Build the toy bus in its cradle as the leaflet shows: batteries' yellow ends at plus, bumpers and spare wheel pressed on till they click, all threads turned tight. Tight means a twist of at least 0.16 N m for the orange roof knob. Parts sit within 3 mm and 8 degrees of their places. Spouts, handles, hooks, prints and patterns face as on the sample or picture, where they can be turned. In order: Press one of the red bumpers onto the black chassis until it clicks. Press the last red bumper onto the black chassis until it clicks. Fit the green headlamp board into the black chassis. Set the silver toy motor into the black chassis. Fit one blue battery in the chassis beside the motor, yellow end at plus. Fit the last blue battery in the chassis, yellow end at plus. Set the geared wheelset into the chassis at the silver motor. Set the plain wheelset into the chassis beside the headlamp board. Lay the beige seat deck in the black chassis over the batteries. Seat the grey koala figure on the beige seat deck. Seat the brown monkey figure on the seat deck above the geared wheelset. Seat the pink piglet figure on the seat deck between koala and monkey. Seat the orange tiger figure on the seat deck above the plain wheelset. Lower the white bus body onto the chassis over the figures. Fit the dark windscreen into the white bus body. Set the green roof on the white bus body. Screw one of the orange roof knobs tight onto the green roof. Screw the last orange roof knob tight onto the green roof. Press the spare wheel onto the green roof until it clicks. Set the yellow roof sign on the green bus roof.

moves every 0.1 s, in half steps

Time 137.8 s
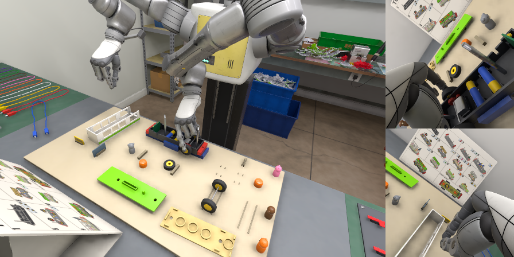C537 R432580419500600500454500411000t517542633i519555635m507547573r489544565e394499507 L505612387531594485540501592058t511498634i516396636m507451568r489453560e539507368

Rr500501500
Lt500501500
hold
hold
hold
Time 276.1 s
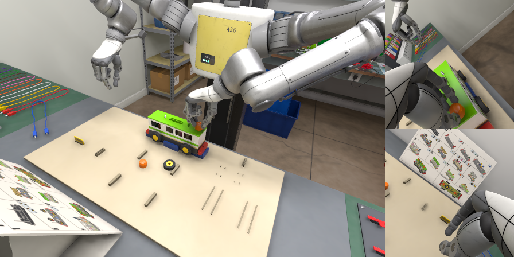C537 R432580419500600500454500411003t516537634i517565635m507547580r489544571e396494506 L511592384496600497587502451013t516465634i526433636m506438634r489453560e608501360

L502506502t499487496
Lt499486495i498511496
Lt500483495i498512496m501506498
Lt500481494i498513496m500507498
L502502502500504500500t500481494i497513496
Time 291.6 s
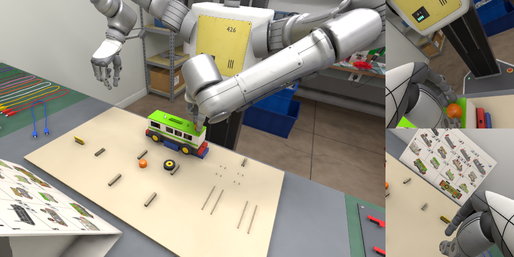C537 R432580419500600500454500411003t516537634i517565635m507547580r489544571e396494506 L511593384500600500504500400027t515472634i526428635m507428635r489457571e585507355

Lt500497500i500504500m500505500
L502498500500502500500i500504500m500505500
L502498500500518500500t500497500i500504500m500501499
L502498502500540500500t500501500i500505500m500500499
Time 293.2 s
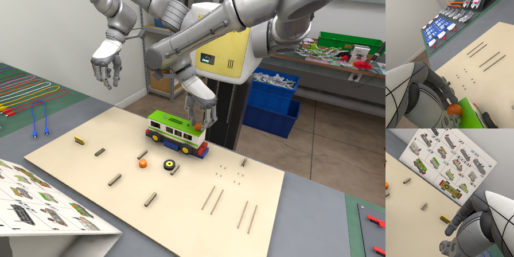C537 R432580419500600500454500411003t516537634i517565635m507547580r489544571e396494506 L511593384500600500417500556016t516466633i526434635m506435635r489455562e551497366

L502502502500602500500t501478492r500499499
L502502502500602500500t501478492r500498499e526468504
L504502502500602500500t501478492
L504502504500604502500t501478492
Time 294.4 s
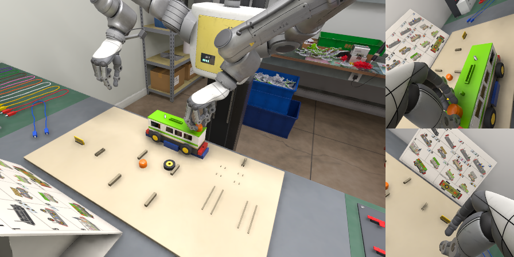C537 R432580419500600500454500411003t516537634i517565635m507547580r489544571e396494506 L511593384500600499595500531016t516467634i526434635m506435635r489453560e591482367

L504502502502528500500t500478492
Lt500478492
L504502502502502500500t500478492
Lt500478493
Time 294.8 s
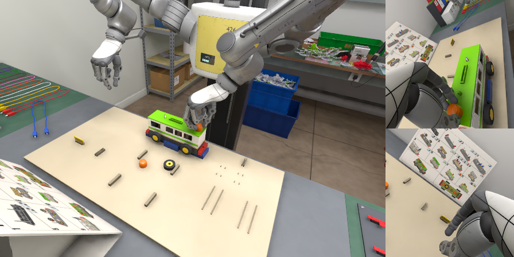C537 R432580419500600500454500411003t516537634i517565635m507547580r489544571e396494506 L511593384500600499598500518016t516466634i526434635m506435635r489453560e590478369

Lt500478493
L502500502500500500500t500478493
Lt500478492
Lt500478492
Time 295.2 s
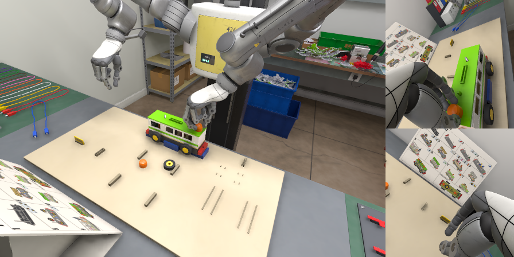C537 R432580419500600500454500411003t516537634i517565635m507547580r489544571e396494506 L511593384500600499598500517016t516467634i526435635m506435635r489453560e589478370

Lt500478492
L502498502t500478492
Lt499478492
L502500502t499478492
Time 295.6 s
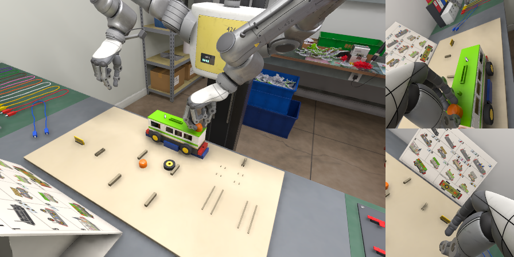C537 R432580419500600500454500411003t516537634i517565635m507547580r489544571e396494506 L511593384500600499598500518015t516466634i526435635m506435635r489453560e589478370

Lt499478492i498510497
Lt499479493
Lt499490497i499505499m500505498
Lt500501500i500500499m500501500
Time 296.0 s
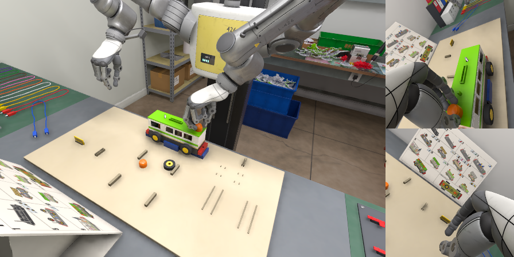C537 R432580419500600500454500411003t516537634i517565635m507547580r489544571e396494506 L511593384500600499598500518016t516467634i525434635m506435635r489453560e589478370

Li500499500m500499500
hold
Lt500500499i500499500m500499500
Lt500501500i500499500m500499500
Lt499505500i500494500m500494500r500501501
Lt499506500i500493500m500490499r500502505
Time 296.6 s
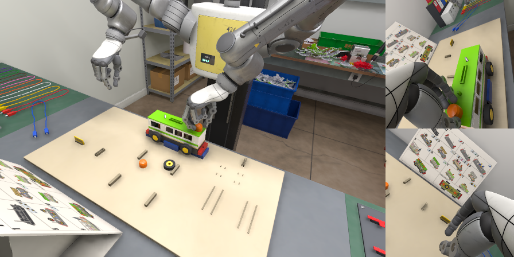C537 R432580419500600500454500411003t516537634i517565635m507547580r489544571e396494506 L511593384500600499598500518026t515472634i526429635m506430635r489454561e589478370

Lt499504500m501491500r500503507
Lt500501500m501497500r500503507
Lr500501506
Lr500500504
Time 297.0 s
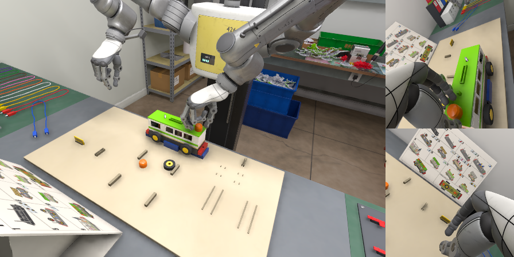C537 R432580419500600500454500411003t516537634i517565635m507547580r489544571e396494506 L511593384500600499598500518033t515474634i526425635m507424635r489457569e589478369

hold
Lr500500501
hold
L502492502500488500500
L504482502500468502500
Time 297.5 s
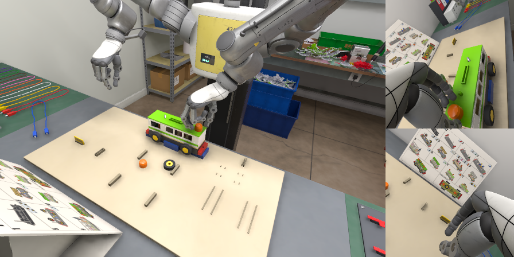C537 R432580419500600500454500411003t516537634i517565635m507547580r489544571e396494506 L511592384501600500597500524033t515474634i526425635m507425635r489456571e590478369

L504478504500442502500e509522485
L502482502500418500500e467518486
L500490502500402500500e423512491
L498496502498398500500e394508499
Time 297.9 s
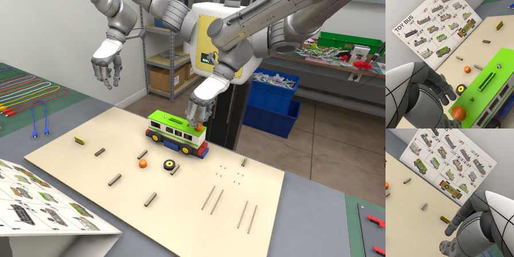C537 R433580419499600500454500411003t516537634i517565635m507547580r489544571e396494506 L511589384500600501564500577033t515474634i526425635m507425635r489456571e585482367

L498500502498398498500
L500502504498398498500e384512511
L502508504500398498500
L502516502500398498500e408532508
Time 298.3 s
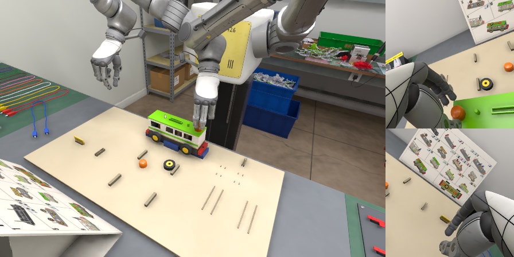C537 R432580419500600500454500411003t516537634i517565635m507547580r489544571e396494506 L511590385500600501493499600033t515474634i526425635m507425635r489456571e563485368

L502520500500412498500e428534504
L500518502498434498500
L502510502498462500500
L502504502500486500500
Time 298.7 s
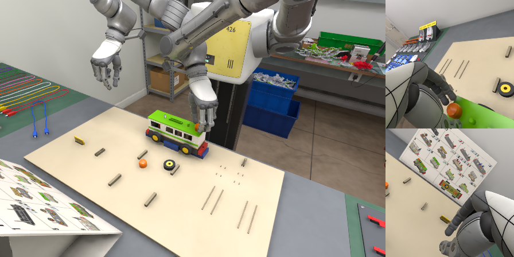C537 R432580419500600500454500411003t516537634i517565635m507547580r489544571e396494506 L511594384500600500454500589033t515474634i526425635m507425635r489456571e552491369

hold
L502498502500500500500
L502498500t500501500i500499500
Lt500497500i500503500m500503500
Lt501496500i500504500m500504500
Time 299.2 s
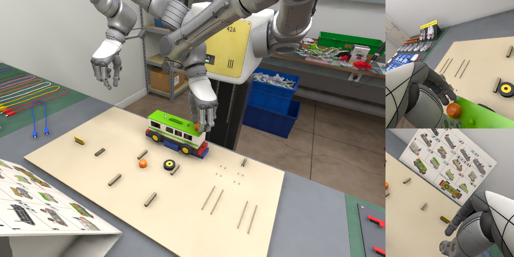C537 R432580419500600500454500411003t516537634i517565635m507547580r489544571e396494506 L511594384500600500452500588032t515474634i526425635m507425635r489456571e551491369

Lm500505500
Lt500497500i500504500m500505500
Lt500497500i500504500m500505500
Li500504500m500505500
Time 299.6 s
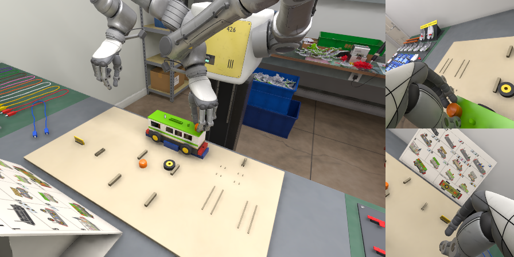C537 R432580419500600500454500411003t516537634i517565635m507547580r489544571e396494506 L511594384500600500452500588022t515469634i526431635m507431635r489456571e551491369

Lt500497500i500504500m500499500
Lt500496499i499502500m499503499
L504500502500510502500t501485496i499506498m499508497r500500498
L504500502500526500500t502476492i498511496m499513495r500500497
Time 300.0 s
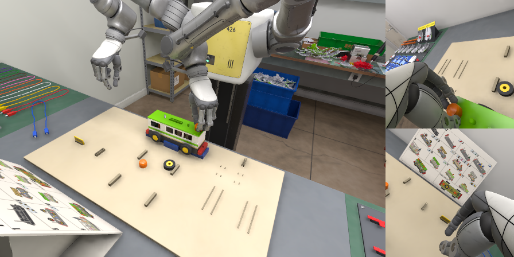C537 R432580419500600500454500411003t516537634i517565635m507547580r489544571e396494506 L511594384500600500455500589019t516467634i525432635m506433635r489456570e552491369

L504498500500548500500t501481494i499509497m500510496r500500497
L504498500500568500500t501479493i498510497m500510496r500500497
L504500500500580500500t502477492i498511496m500511495r500500497e550482493
L504500500500584502500t502474490i498512495m499513494r500500497
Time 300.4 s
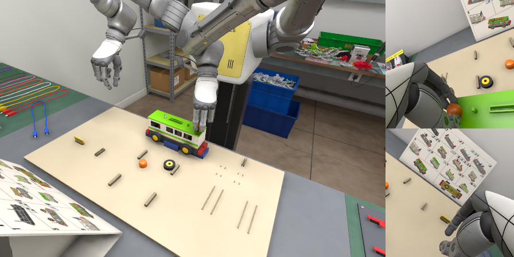C537 R432580419500600500454500411003t516537634i517565635m507547580r489544571e396494506 L511594384501600500500500600017t516466634i525434635m507433635r489456566e559487368

L504500502500586502500t502474490r500499497
L504502500500586500500t502475490i498512496r500499497e581488489
L504502500500584500500t502475490r500499497
L504502500500584502500t501475490e588492497
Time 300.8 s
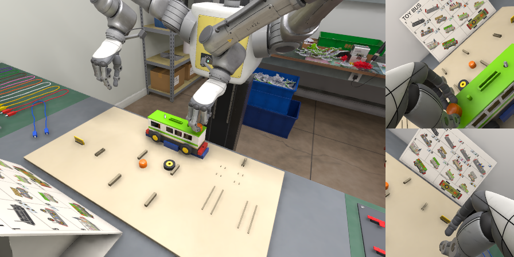C537 R432580419500600500454500411003t516537634i517565635m507547580r489544571e396494506 L511594384501600500566500575016t516465633i525433635m506433635r489455562e576484366

L504502500500586502500t501476491r500499498
L504502500500586500500t501475491
L504502500500572502500t501476491r500498499e529474518
L504502500502554502500t501476491
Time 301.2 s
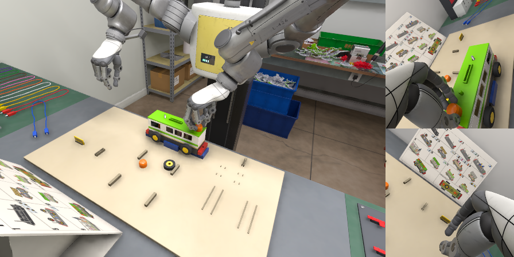C537 R432580419500600500454500411003t516537634i517565635m507547580r489544571e396494506 L511594384500600499596500527016t516465633i525433635m506433635r489454560e588479369

L502502500502532500500t501476491
L502502500500512500500t500476491
Lt500476491
Lt500476491
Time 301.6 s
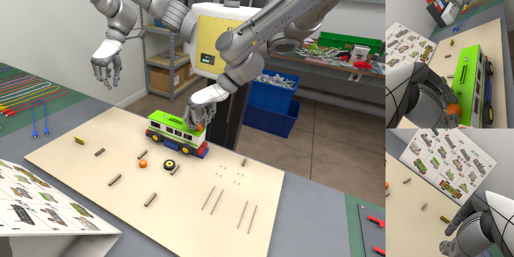C537 R432580419500600500454500411003t516537634i517565635m507547580r489544571e396494506 L511594384500600499598500518016t516465633i525434635m506434635r489453560e587476371

Lt500477491m500512495
Lt500489497i499506498m500506498
Lt500501500i500499500m500501500
Lm500499500
hold
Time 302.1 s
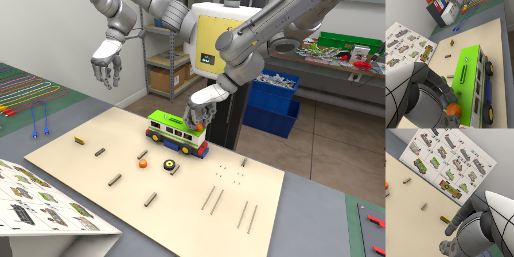C537 R432580419500600500454500411003t516537634i517565635m507547580r489544571e396494506 L511594384500600499598500518019t516467633i525432635m506432635r489453560e587476371

Lt500500499i500499500m500499500
Lt500501500i500499500m500499500
Lt499505500i500495500m500494500r500501501
Lt499507501i500493500m500493500r500502505
Lm501494500r500503507
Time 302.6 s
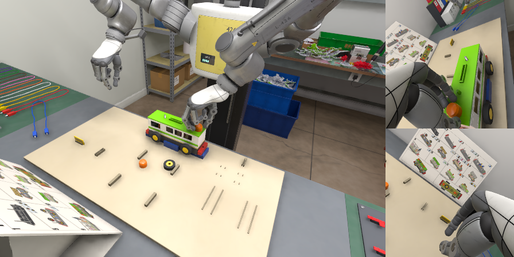C537 R432580419500600500454500411003t516537634i517565635m507547580r489544571e396494506 L511594384500600500598500518029t515472633i526427635m506427635r489454562e587477371

Lt500502501i500498500m501498500r500503507
Lr500501506
hold
hold
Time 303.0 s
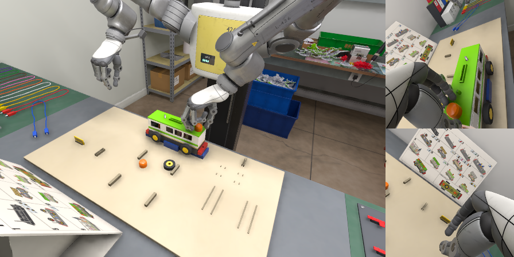C537 R432580419500600500454500411003t516537634i517565635m507547580r489544571e396494506 L511594384500600500598500518033t515474634i526425635m507425635r489457570e587477371

L502486502500482500500r500500501
L502474502500458500500
L502474502500430500500e499516488
L502484502500410500500e457518487
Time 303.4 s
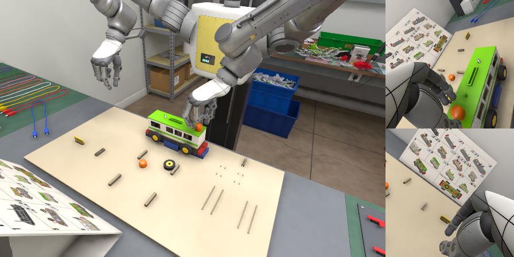C537 R432580419500600500454500411003t516537634i517565635m507547580r489544571e396494506 L511591384500600500592500539033t515474634i526425635m507425635r489457571e589478370

L500492502500400500500e417512493
L498498502498398500500e392508503
L500502502498398498500
L502504502498398498500e393516513
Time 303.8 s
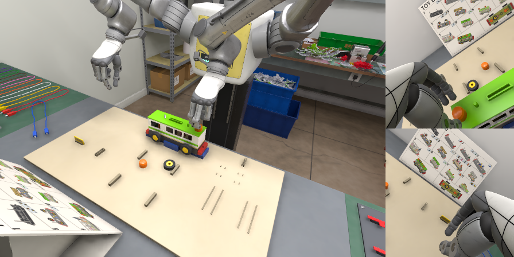C537 R432580419500600500454500411003t516537634i517565635m507547580r489544571e396494506 L511589384500600501532500595033t515474634i526425635m507425635r489457571e570480370

L502512502500398500500
L500518502500402500500
L502520502500422498500e438534502
L502516502500446498500
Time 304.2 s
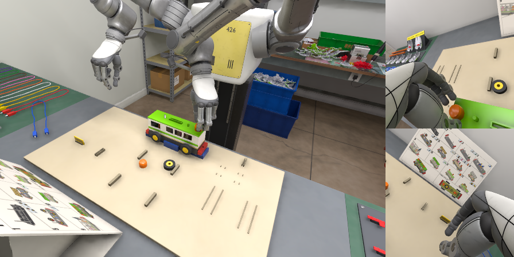C537 R432580419500600500454500411003t516537634i517565635m507547580r489544571e396494506 L511592384500600500464500593033t515474634i526425635m507425635r489457571e553486371

L502508502500472500500
hold
hold
L502498500500500500500
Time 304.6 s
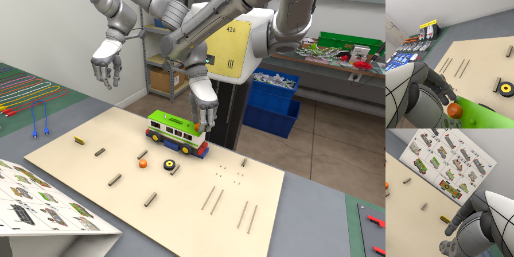C537 R432580419500600500454500411003t516537634i517565635m507547580r489544571e396494506 L511594384500600500453500588033t515474634i526425635m507425635r489457571e551488371

Lt500498500i500501500m500501500
L502500500t501495500i500504500m500505500
L502500500498500500500t501495500
Lt501495500i500504500m500505500
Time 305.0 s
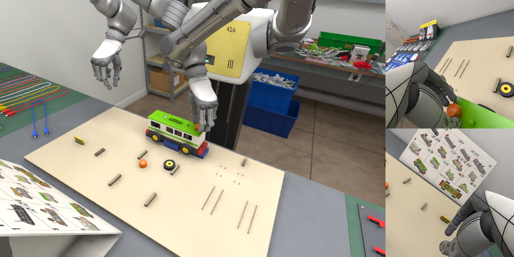C537 R432580419500600500454500411003t516537634i517565635m507547580r489544571e396494506 L511594384500600500452500588025t515470634i526428635m507428635r489457571e551488371

Lt501496500i500504500m500505500
Lt500501500i500504500m500505500
Li500504500m500502500
Li500504500m500499500
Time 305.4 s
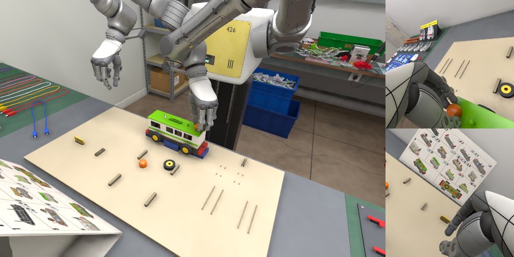C537 R432580419500600500454500411003t516537634i517565635m507547580r489544571e396494506 L511594384500600500452500588021t515470635i526432635m507432636r489457571e551488371

L502500502500502500500i500502500
L502500502500516500500t501488497i499504499m500506498r500500499
L504498502500534500500t502479494i498508497m499511496r500500497
L504498502500556500500t501486496i499506498m499508497
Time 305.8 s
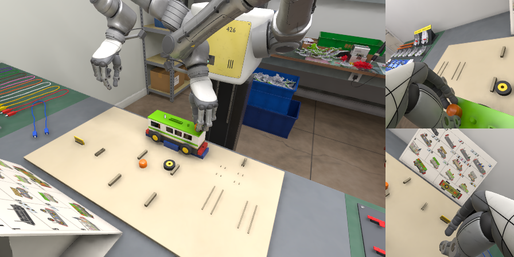C537 R432580419500600500454500411003t516537634i517565635m507547580r489544571e396494506 L511594384500600500464500593018t516467634i525434635m507433635r489456570e552487371

L504498502500574500500t501484495i499507497m499508497r500500497e538480496
L504500502500584500500t501481494i499509497m500509496r500500497
L504500502500586500500t502479493i498510496m500510496r500500497
L504500500500584502500t502476492i498512496m500511495r500500497e577486487
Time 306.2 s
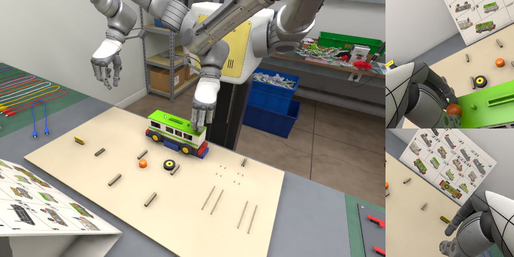C537 R432580419500600500454500411003t516537634i517565635m507547580r489544571e396494506 L511594384501600500523500597017t516467634i526434635m506433635r489456566e562483369

L504500500500584502500t502474490i498513495m500513494r500499497
L504500500500584500500t502472489i498513495r500499497
L504502500500584500500t502473489r500499497e584492497
L504502500500586502500t502473489r500499498
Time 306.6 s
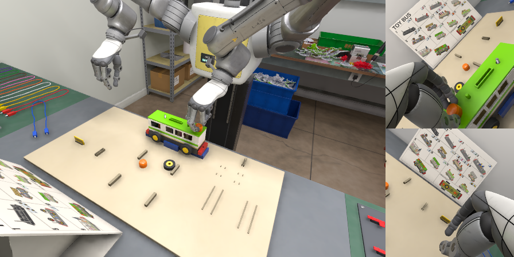C537 R432580419500600500454500411003t516537634i517565635m507547580r489544571e396494506 L511594384500600499576500565016t516466634i526434635m507433635r489455562e580481368

L504500500502582502500t502473490m499514494e547476515
L504500500502564500500t502473490r500499499
L502502500500544500500t502473490r499499499
L502502500500524502500t502474490
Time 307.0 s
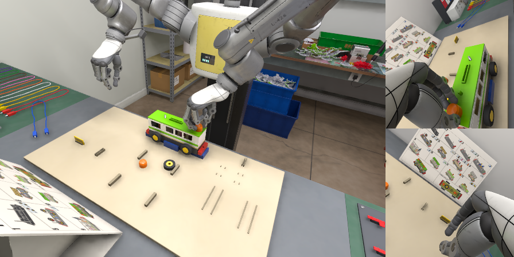C537 R432580419500600500454500411003t516537634i517565635m507547580r489544571e396494506 L511594384500600499598500522016t516466634i526434635m507434635r489454561e585475372

Lt502473490
Lt502473490
Lt501473490
L502498502500500500500t501473490
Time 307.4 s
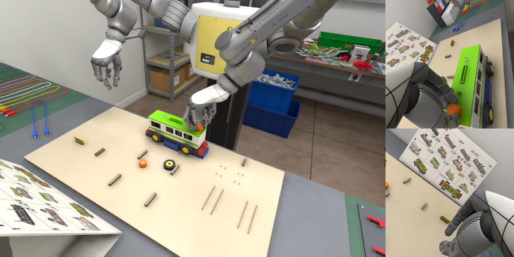C537 R432580419500600500454500411003t516537634i517565635m507547580r489544571e396494506 L511594384499600500598501518016t516466634i526434635m507433635r488454560e586475372

Lt501473490
L502500500t501473490
Lt501473490
Lt501477492i498511497m499512495
Lt500490497i499505499m499505498
Lt500501500i500500499m500499500
Li500500499
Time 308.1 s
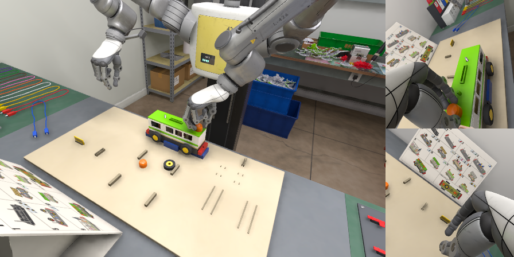C537 R432580419500600500454500411003t516537634i517565635m507547580r489544571e396494506 L511594384499600500598501518019t516468634i526433635m507432635r488454560e586475372

Li500499500
Lt500500499i500499500m500499500
Lt500502500i500498500m500498500
Lt499505500i500493500m500493500r500501502
Lt499506501i499492501m500492500r500501505
Lt499504500i500495500m500495500r501503507
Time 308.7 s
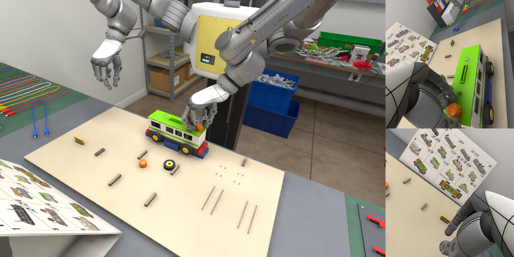C537 R432580419500600500454500411003t516537634i517565635m507547580r489544571e396494506 L511594384499600500598501518028t515471634i526428635m507427635r488454561e586475372

Lt500501500i500499500m500499500r501502507
Lr501501506
hold
Lr500500502
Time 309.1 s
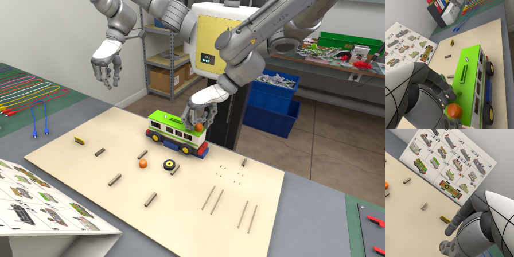C537 R432580419500600500454500411003t516537634i517565635m507547580r489544571e396494506 L511594384499600500598501518033t515474634i526425635m507425635r490457570e586475372

hold
L502498502
L502488502500484500500
L502476502500464500500
L502476502500436500500e498508494
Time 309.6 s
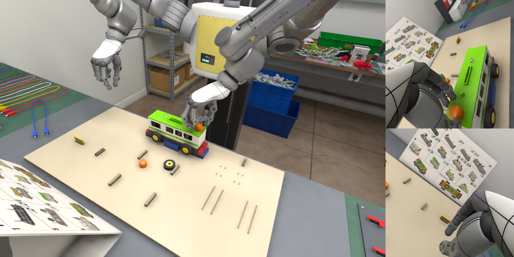C537 R432580419500600500454500411003t516537634i517565635m507547580r489544571e396494506 L511591384499600500595501530033t515474634i526425635m507425635r489457571e587474372

L502484502500412500500e463514490
L502492502500402500500e425514493
L500498502500398500500e400510502
L500502502500398498500
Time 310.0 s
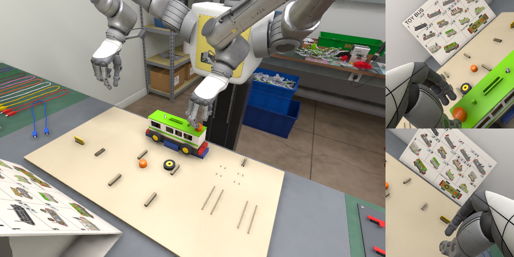C537 R432580419500600500454500411003t516537634i517565635m507547580r489544571e396494506 L511589384499600500553500585033t515474634i526425635m507425635r489457571e574476371

L500504504500398498500
L502510504498398498500e401524512
L502518502498400498500e412532507
L502520502500416500500e436534502
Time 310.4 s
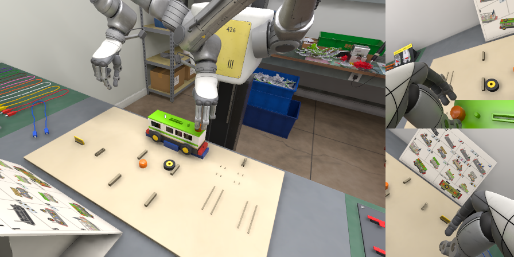C537 R432580419500600500454500411003t516537634i517565635m507547580r489544571e396494506 L511591384500600500480500598033t515474634i526425635m507425635r489457571e554481373

L502518500500440500500
L502510500500468500500
hold
L504498502500498500500
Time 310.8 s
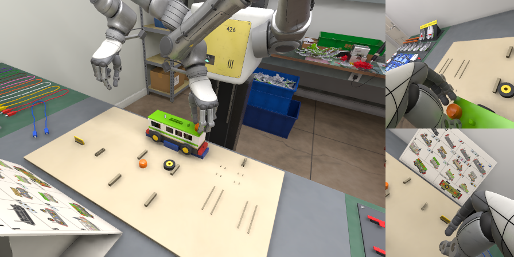C537 R432580419500600500454500411003t516537634i517565635m507547580r489544571e396494506 L511594384500600500452500588033t515474634i526425635m507425635r489457571e549485373

hold
Lm500501500
Lt500497500i500503500m500504500
L502500500t501496500i500504500m500505500
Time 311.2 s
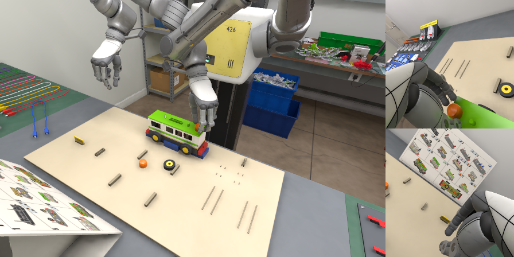C537 R432580419500600500454500411003t516537634i517565635m507547580r489544571e396494506 L511594384500600500452500588031t515473634i526426635m507426635r489457571e549485373

Li500504500m500505500
Lt500497500i500504500m500505500
Lt500497500i500504500m500505500
Li500504500m500505500
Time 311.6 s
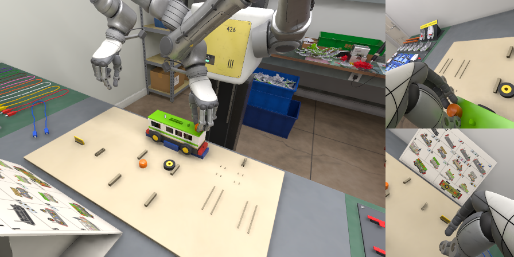C537 R432580419500600500454500411003t516537634i517565635m507547580r489544571e396494506 L511594384500600500452500588021t515469634i526432635m507432636r489457571e549485373

Lt500502500i500504500m500500499
L502500502500502500500i500504500m500499499
L502500502500514500500t501492498i499503499m499505498
L502498502500530500500t502482495i498507497m499511496r500500497
L502498502500552500500t502476492i498510496m499513495
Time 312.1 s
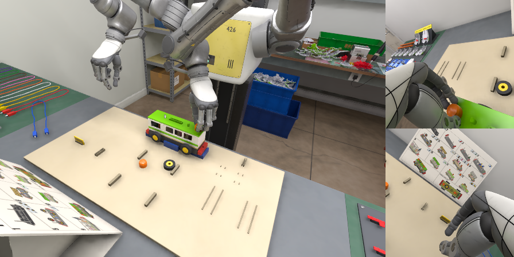C537 R432580419500600500454500411003t516537634i517565635m507547580r489544571e396494506 L511594384500600500462500593018t516468633i526433635m507434635r489457571e550484373

L504498502500572500500t501481494m500510496r500500497
L504498502500582500500t501480494m500510496r500500497e548480495
L504500502500584500500t501478493i498512496m500511496r500500497
L504500502500584500500t502475491i498513496m499513495r500500497
